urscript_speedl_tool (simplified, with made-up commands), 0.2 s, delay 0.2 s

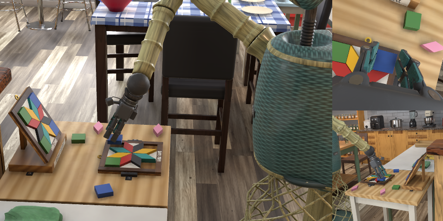R -180 945 1802, -44 90 1, 4 0 100, 53. Camera 1021, 1 42 91, 100 -3 0

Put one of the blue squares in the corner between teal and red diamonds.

speedl(in_tool([-0.003, -0.002, 0.001, 0.00, 0.00, 0.00]), a=5)
rq_move(157)
